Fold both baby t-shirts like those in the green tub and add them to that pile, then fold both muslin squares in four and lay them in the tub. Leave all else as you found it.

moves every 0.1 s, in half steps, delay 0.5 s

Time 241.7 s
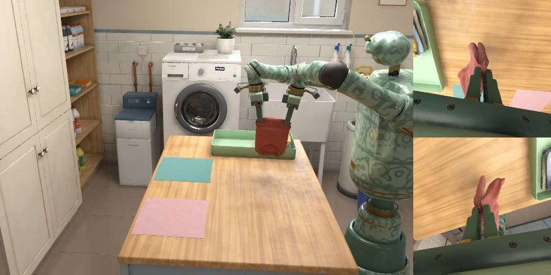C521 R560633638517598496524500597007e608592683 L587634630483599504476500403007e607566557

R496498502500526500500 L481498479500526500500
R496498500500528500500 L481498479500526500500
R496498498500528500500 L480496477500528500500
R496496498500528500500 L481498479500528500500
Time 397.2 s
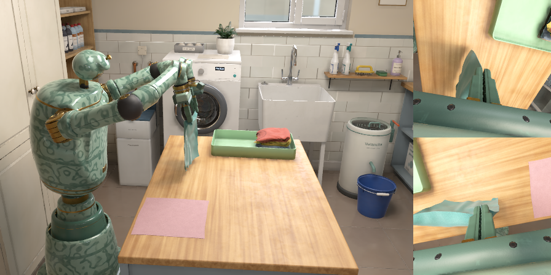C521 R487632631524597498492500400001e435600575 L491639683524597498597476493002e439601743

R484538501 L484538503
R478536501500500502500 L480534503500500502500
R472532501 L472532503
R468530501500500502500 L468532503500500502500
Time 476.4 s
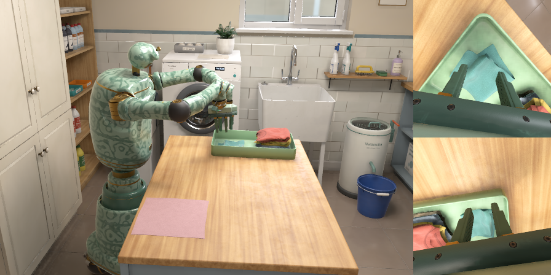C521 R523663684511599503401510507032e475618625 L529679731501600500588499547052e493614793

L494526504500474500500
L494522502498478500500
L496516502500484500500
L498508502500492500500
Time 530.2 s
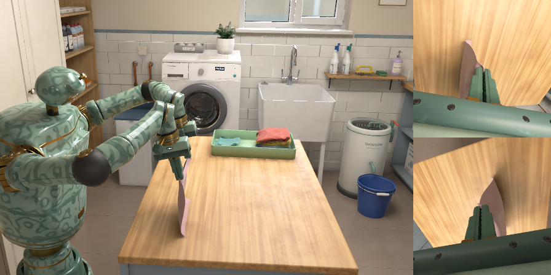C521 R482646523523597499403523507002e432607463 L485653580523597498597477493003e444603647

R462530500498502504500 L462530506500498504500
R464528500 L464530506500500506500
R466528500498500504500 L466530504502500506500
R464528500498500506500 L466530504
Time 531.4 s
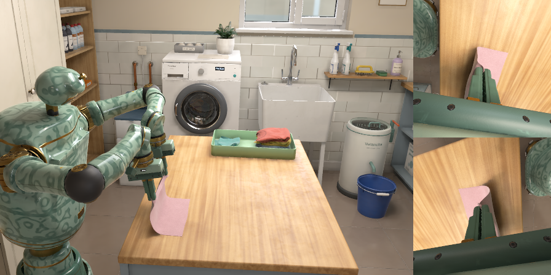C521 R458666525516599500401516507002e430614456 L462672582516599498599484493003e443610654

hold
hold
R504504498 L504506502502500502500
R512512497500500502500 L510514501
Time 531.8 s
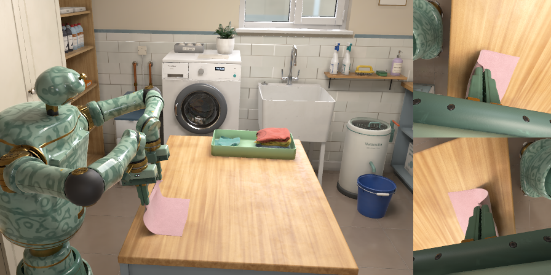C521 R454670525514599499401514507002e430616456 L458676582514599498599486493003e443611654

R520520497500500504500 L518520501502500504500
R524524496498500504500 L522522501500500506500
R526526498498500504500 L522524501
R528526498498500504500 L524524500502500504500
R528526496500500504500 L522524501502500506500
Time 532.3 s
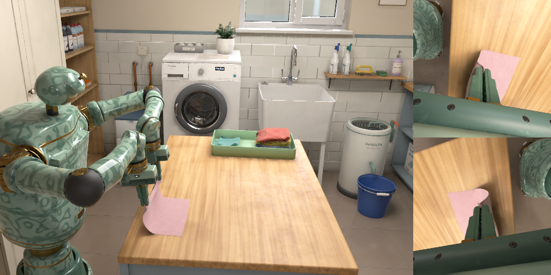C521 R455671525513599500401513507002e430617456 L459677582513599498599487493003e443612654

R526528496500500504500 L522524501
R526526498500500504500e507528510 L520524501500500504500
R526526498500500504500e507528510 L520522501500500506500
R526528498498500504500e507524510 L522522501502500506500
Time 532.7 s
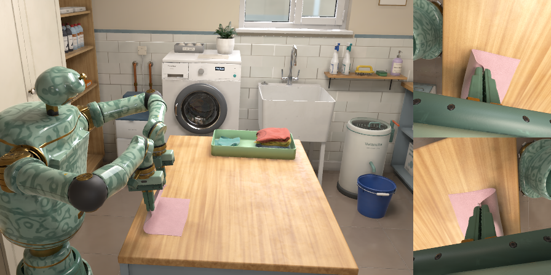C521 R461677525509600499401509507002e432621458 L464682582509600499599490493003e445617652

R528528496498500504500 L522522501502500504500
R528528498500500504500 L520522501500500504500
R524526498500502504500 L518520501500500506500
R520520497498502504500 L514516499
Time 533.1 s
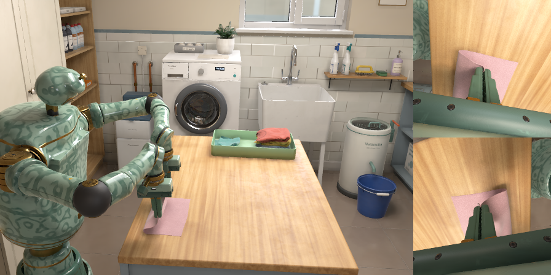C521 R466682525506600500400506506002e433627459 L468687582506600499600494493003e446621651

R516516497 L510512499500500502500
R508508497500500500500
hold
hold
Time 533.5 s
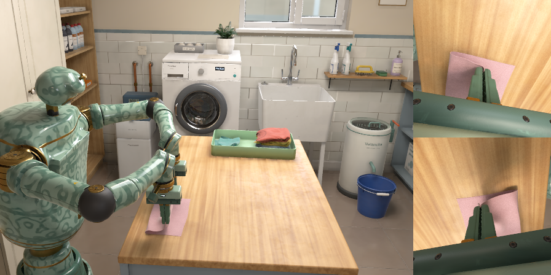C521 R472689525502600500400502507002e435632463 L472691582502600499600498493003e447624648

hold
R504508498 L504506502
R506516498 L508512501
R508520497 L508514501
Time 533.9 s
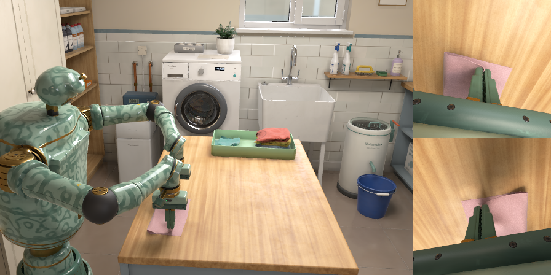C521 R475691524500600500400500507002e435633464 L474694581500600499600500493003e447626648

R506518496 L506514502
R504514494498500500500 L504508502
hold
hold
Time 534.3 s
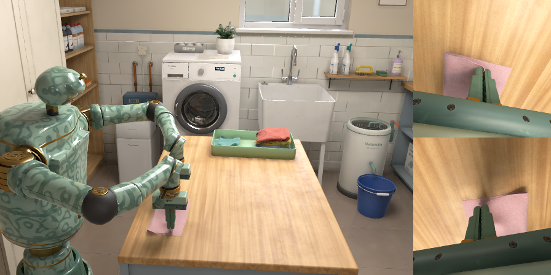C521 R475693524500600500400500507002e435635464 L475694581500600499600500493003e447627647

hold
R498502498 L498500502502500500500
hold
hold
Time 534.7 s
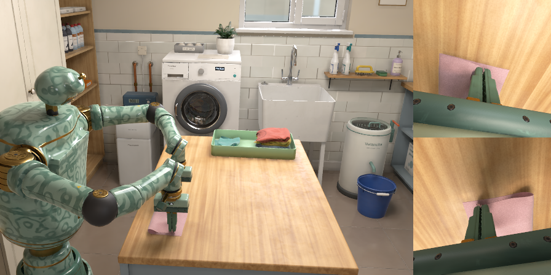C521 R476694524500600501400500507002e435636464 L476696582500600499600500493003e448628647

R504502496498500500534 L506500502502500500534
R508502497 L510500501
R510502497 L512500501
R510500499 L512500499
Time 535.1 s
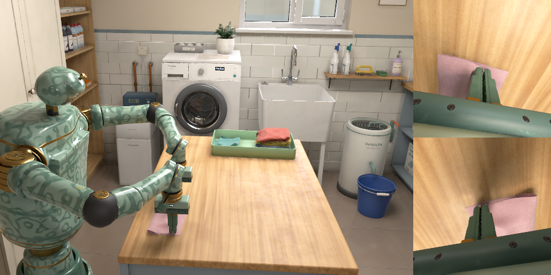C521 R476695524500600501400500507002e435636465 L476697581500600499600500493003e448628647

R510498499 L510500499
R510498499 L510500499
hold
hold
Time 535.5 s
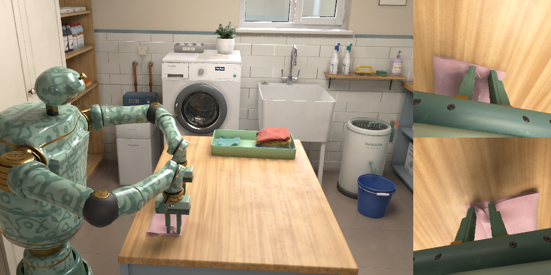C521 R478696524500600500400500507036e436636465 L478697581500600500600500493037e448628646

L498498498
hold
R500500500
hold
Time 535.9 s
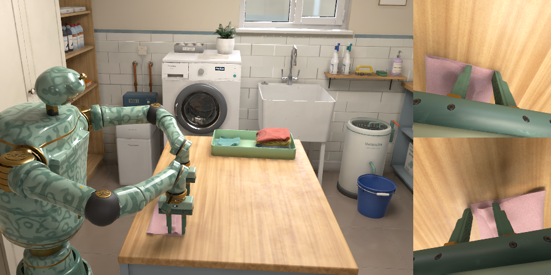C521 R480696523500600500400500507036e436636466 L480697581500600500600500493037e448628645

hold
R500484500500496500506 L502486500500504500506
R502472500500490500500 L504472500500510500500
R502468500500482500500 L502466500500518500500
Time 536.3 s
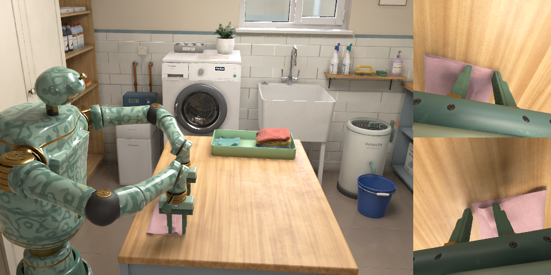C521 R480696523500600500400500507036e436636466 L480697581500600500600500493037e448628645

R500470500500476500500 L500470500500524500500
R498476500500474500500 L498476498500528500500
R496482502500472500500 L498482498500530500500
R494484502500472500500 L496486498500530500500
R492486503500470500500 L494486498500528500500
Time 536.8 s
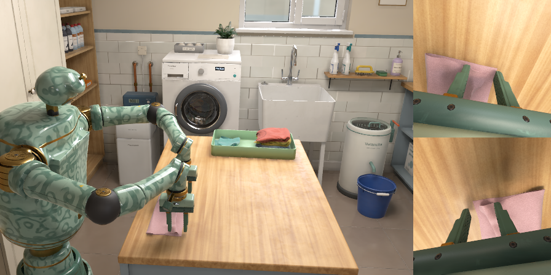C521 R481691523500600500400500499042e437634466 L481692581500600500599500485043e448626645

R492488503500470500500 L494488498500530500500
R490490505500472500500 L494490496500530500500
R490490505500472500500 L492492497500530500500
R490492503500472500500 L492492499500528498500
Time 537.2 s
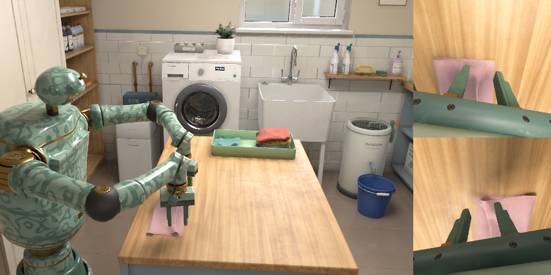C521 R480687524500600500402500481042e437633466 L481688581500600500594500466043e448625645

R488494503500472500500 L492494499500528498500
R488496503500470500500 L492496499500530500500
R490498503500470500500 L494496500500530500500
R492500503500472500500 L494498500500528500500
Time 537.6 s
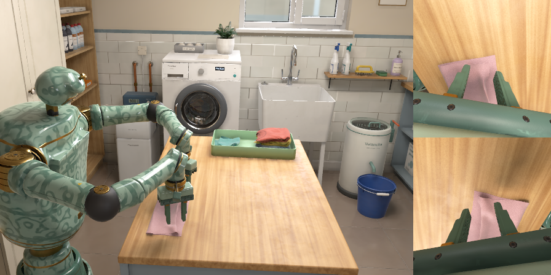C521 R479685524500600500409500459042e436633466 L480686580500600500584500446043e448626645

R492498503500472500500 L494500498500528500500
R492498503500470500500 L494500498500530500500
R492500503500470500500 L492498501502530500500
R490500501500470500500 L492498501500528500500
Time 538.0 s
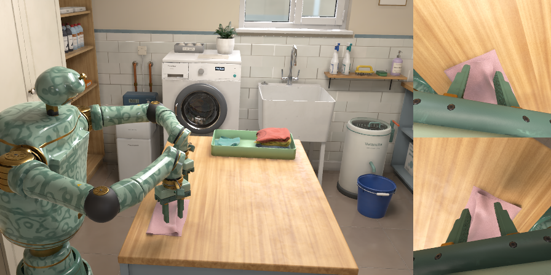C521 R476684525500600500420500440042e436634465 L478685580500600500569500428043e448627646

R490500501500472500500 L494500498500528498500
R492500503500472500500 L494500500500530498500
R492500503500470500500 L492502501500530500500
R492500503500470500500 L494502500500528500500
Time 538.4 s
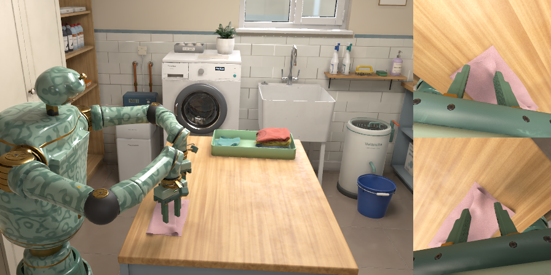C521 R475684526500600500436500423042e436636465 L477685580500600500551500414043e448628646

R490502501500470500500 L494502500500528500500
R490502501500470498500 L494502500500530500500
R492504501500472498500 L492504501500530500500
R492504503500472500500 L494504500500528500500
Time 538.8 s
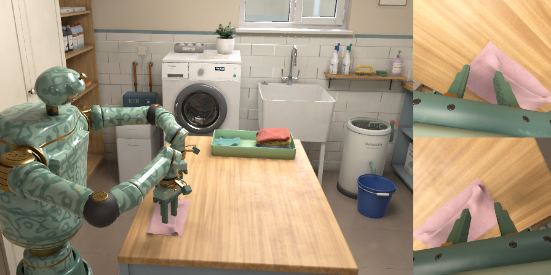C521 R473684526500600500455500411042e436637465 L476685580500600500531500405043e448631646

R494504502500478500500 L496502500500522498500
R496502500500484500500 L496502500500514498500
R496500500 L496502500500508500500
hold
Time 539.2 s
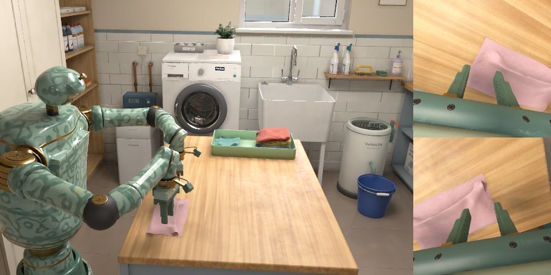C521 R472685526500600500477500403042e435640465 L475686580499600500508500400043e447633647

hold
hold
R496504498 L496502500
R492510497 L494510500
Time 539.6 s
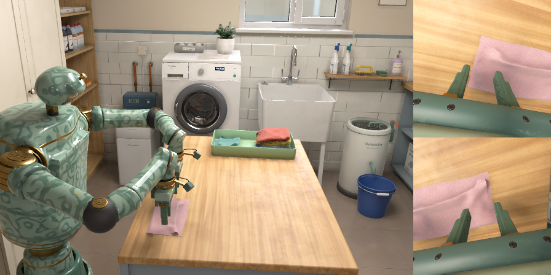C521 R471686526500600500492500400042e435641465 L474686580500600500493500400043e447634647

R490518497502500500500 L492518501498500500500
R490524497 L492522501496500500500
R490526499502500500500 L494526500
R492526499e490528497 L494526500498500500500
R496524498502500500500 L496526500498500500500
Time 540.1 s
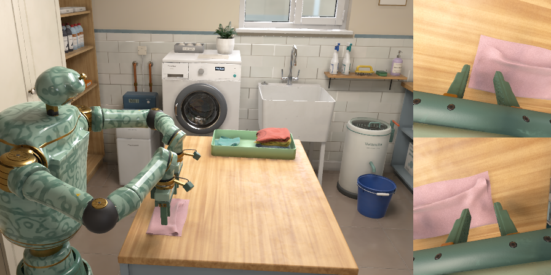C521 R470686526500600500492500400042e434642464 L473687580500600500493500400043e447635647

R496524500 L498524502498500500500
R498520500 L498520500
R500516500 L500514500
R500508500 L500508500
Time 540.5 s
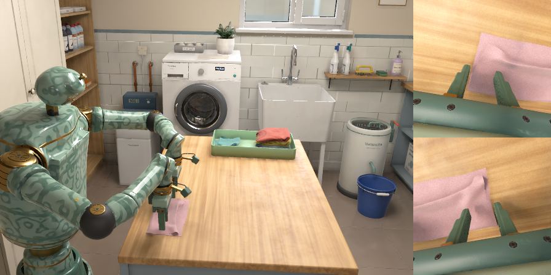C521 R468693526500600502492502400042e432647463 L472693580499600498493498400043e446639648

hold
hold
R498502502500500500494 L500502498500500500494
R500502504 L500502496
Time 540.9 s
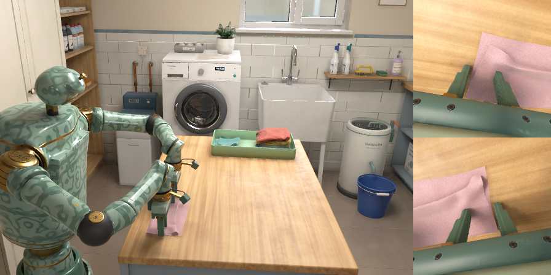C521 R468697526500600502492502400042e431651463 L472698580499600497493497400043e445643649

hold
hold
L500502498498500500497
hold
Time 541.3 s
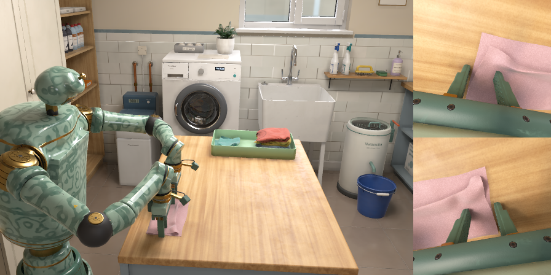C521 R467697526500600503492503400036e431651463 L472698580499600497493497400037e445643648

hold
hold
R498502502500500500492 L500502496500500500494
R498502506 L500502494
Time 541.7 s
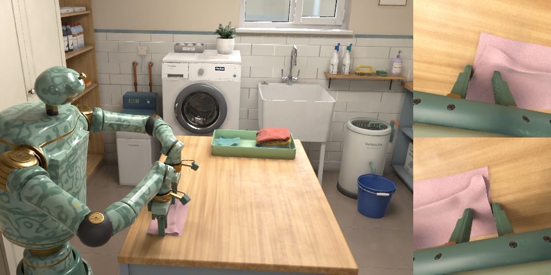C521 R468697526500600503492503400036e431651463 L472698579499600496493496400034e445643648

hold
hold
R500502500
hold
hold
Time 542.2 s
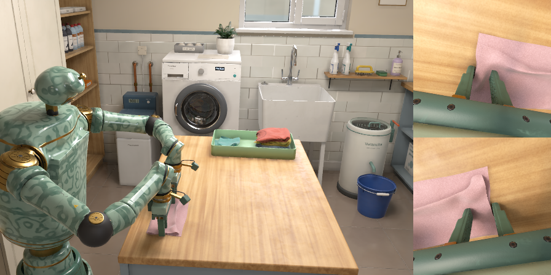C521 R468697527500600503492503400027e431651463 L472698579499600496493496400028e446643648

hold
R500502504498500500490 L498502496500500500490
R501502508498500500490 L497502492
hold
L500502496
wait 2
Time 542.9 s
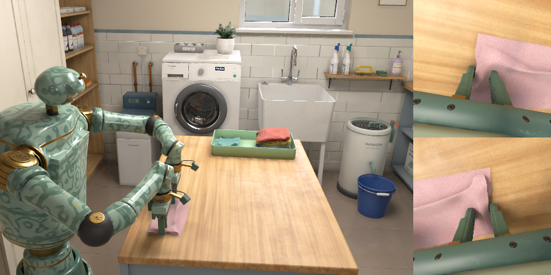C521 R468697527500600503492503400026e432651464 L472698579499600496493496400028e446643648

hold
hold
R500502506500500500491 L500502494502500500491
R499502510500500500491 L499502488502500500491
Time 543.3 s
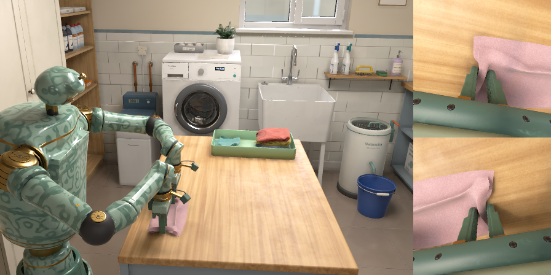C521 R468697528500600502492502400017e432651465 L471698578499600496493496400018e446643647

R501502508500500500494
hold
hold
hold
hold
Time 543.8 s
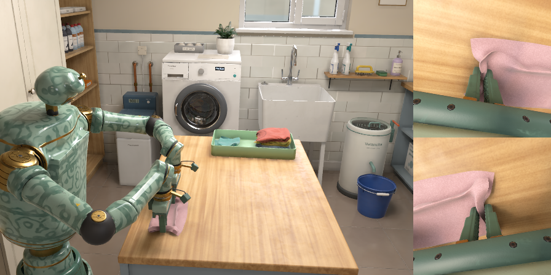C521 R468697529500600502492502400007e432651465 L471698576499600497493497400008e446643646

hold
R498492502502498500500 L498492498498500500500
R500480504504498500500 L498480496496500500500
R502464506506500500500 L500464494494500500495
R503454508508500499500 L501454492492500501500
R503452510508500499500 L504452494492500501500
R505452510506500500500 L504452494494500500500
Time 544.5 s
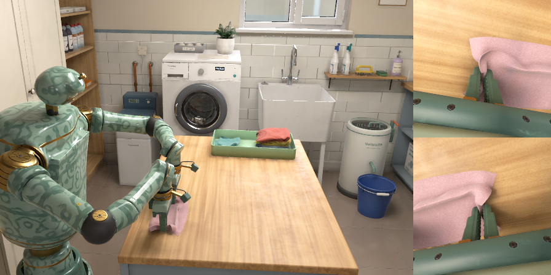C521 R468697530500600503493503400007e433650466 L471697576499600496493496400008e446642646

R507454508506500500500 L506452494496500500500
R508454507 L506454494496500500500
R512454507504498500500 L510454495494500500500
R515454511506498500500 L514454495494500500500
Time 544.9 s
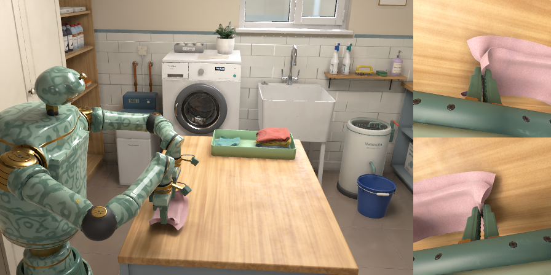C521 R469688531501600509493509401007e434646465 L472688574499600491493491401005e447638647

R515456511506500500500 L514456495496500500500
R517456509504500500500 L516454495496500500500
R520456507504500500500 L518456495494500500500
R523456509506500500500 L520456495494500500500
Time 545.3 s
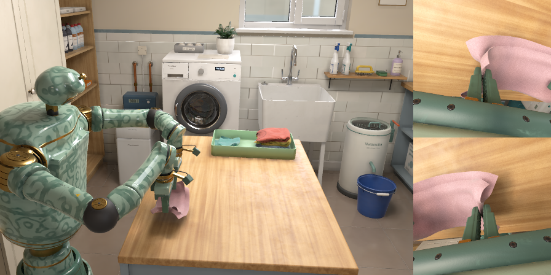C521 R471676533501599513493513401007e435639466 L474677573499599486493486401005e448632647

R525456508506500500500 L522456495494498500500
R527456508504500500500 L524456494
R529458508504500500500 L526458494496500500500
R529458508506500498500 L528458494494500498500
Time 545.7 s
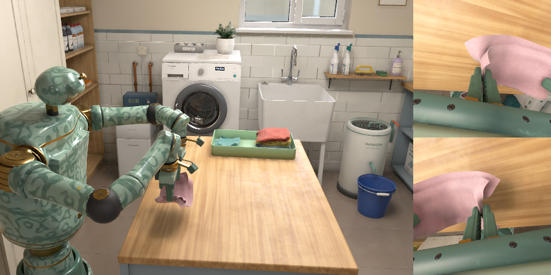C521 R476666535501599517493517402006e437634468 L478667572498599483493483402005e448627645

R531458508506500498500 L530458496494500498500
R531460508504500500500 L530460498494500500500
R528468506504500500500 L526468496
R520478505 L518478497498500498500
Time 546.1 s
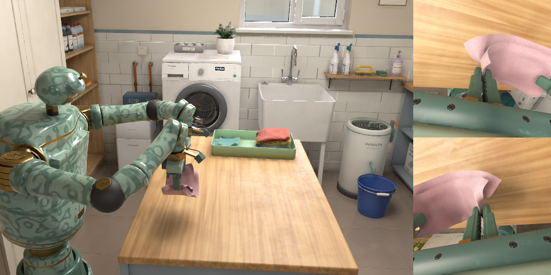C521 R481658537501598520493520402006e439628472 L483659571498598480494480402005e449622642

L508488497
R500496500
hold
hold
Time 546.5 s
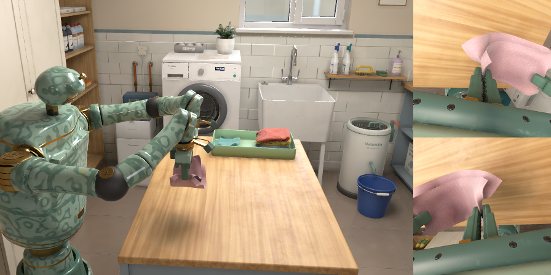C521 R488650539501597524494524403006e441623477 L490651570498597476494476403005e450618638

hold
hold
hold
B501503500
B502510500
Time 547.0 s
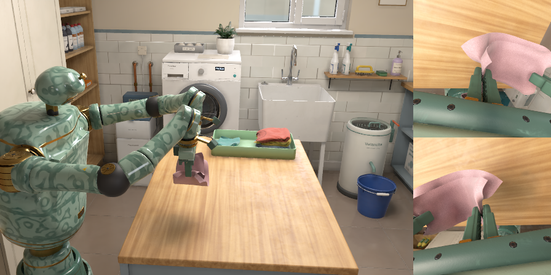C521 R489649539501597524494524403006e441622479 L491649570499597476494476403005e450618637

B503518500
B504525500
L500498504498500500500 B506531500
B507537500
B508544499
B509549499
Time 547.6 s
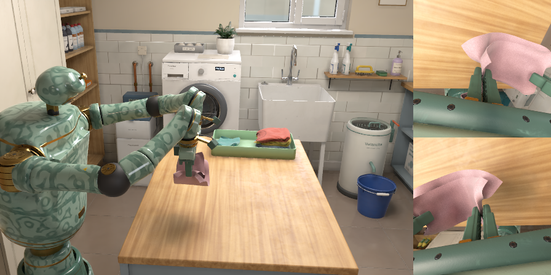C521 R490649541501597524494524403006e442622483 L492649572499597476494476403005e451618641

B510555500
B511559500
B512562500
B512566500
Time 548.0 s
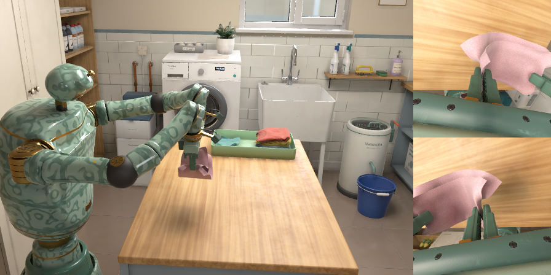C521 R494649556501597524494524403006e446622499 L496649587498597476494476403005e455618657

B512568500
B513569499
B513569499
B513570500
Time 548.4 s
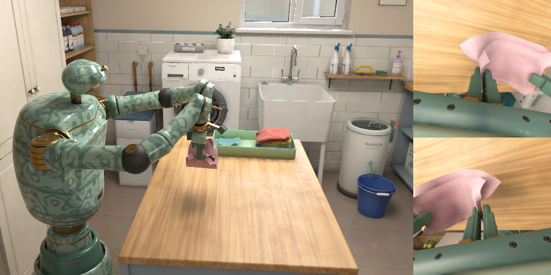C521 R500649580501597524493524403006e453622524 L502649612498597476494476403005e461618683

B512569500
B512565500
B512564500
B511560500
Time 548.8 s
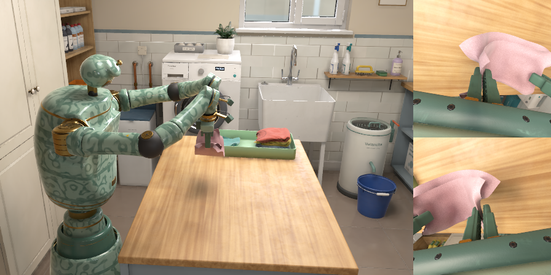C521 R507649610501597524493524403006e460622554 L509649641498597476493476403005e469618712

B510556499
B509551500
B508545500
B508540500
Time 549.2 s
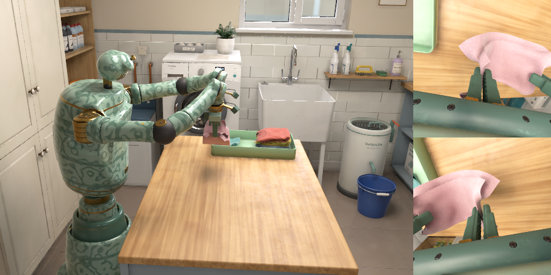C521 R515648640501597524493524403006e467622583 L517649671498597476493475403005e476618742

B507534500
B505528500
R498498498 B503521500
B502514500
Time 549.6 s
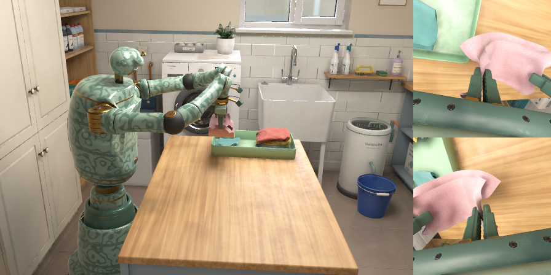C521 R521649663501597524493524403006e473622606 L523649695498597476493475403005e482618764

hold
hold
B501501500
B501502499
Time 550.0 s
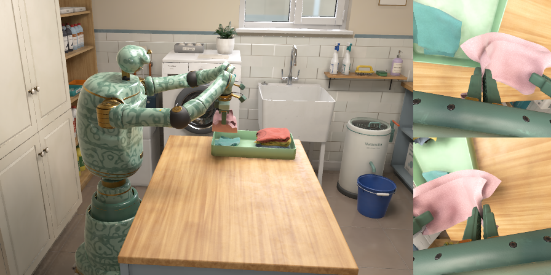C521 R525649677501597524493524403006e476622618 L527649709498597476493475403005e485618777

B500503500
B500504500
B501504500
B501505500
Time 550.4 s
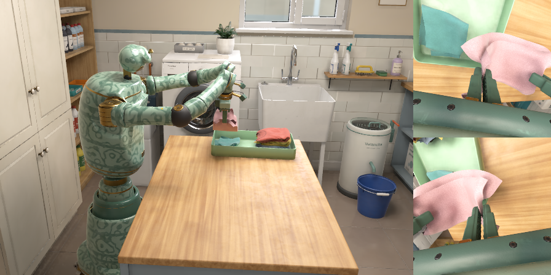C521 R525649679501597524493524403006e477622620 L527649711498597476493476403005e486618778

B501506500
B501507500
B502508500
B502508500
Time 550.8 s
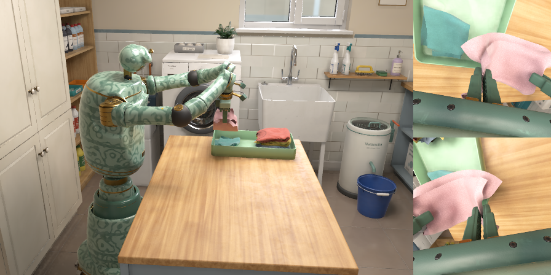C521 R525649681501597524493524403006e477622621 L527649712498597476493476403005e486618780

B501508500
B501509500
B502510500
B502510500
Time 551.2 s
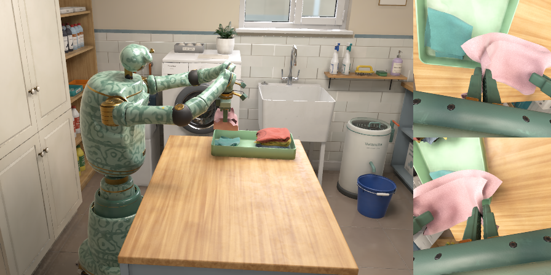C521 R526648684501597524493524403006e478622624 L528649716498597476493476403005e487618783

B502510500
B502510500
B502510500
B502511500
